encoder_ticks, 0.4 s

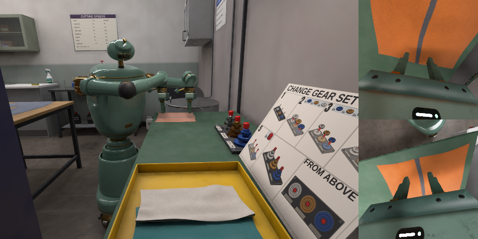R joints 101 -13 -82 93 -136 123 18, 367 139 48, 1 0 -100, -70 71 0, 47. L joints 93 54 -70 113 133 -129 -32, 492 261 45, 0 1 -100, -71 71 1, 47. Torso joints 200. Base. Camera 1299 -705 322, -66 71 -26, 73 68 -1
3201,1902,1117,3101,498,3446,2249,47,3103,2666,1256,3334,3563,582,1687,47,200,0,0,2048

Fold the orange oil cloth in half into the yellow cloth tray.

3178,1895,1101,3105,486,3430,2267,47,3074,2676,1261,3346,3535,600,1673,47,200,0,0,2048
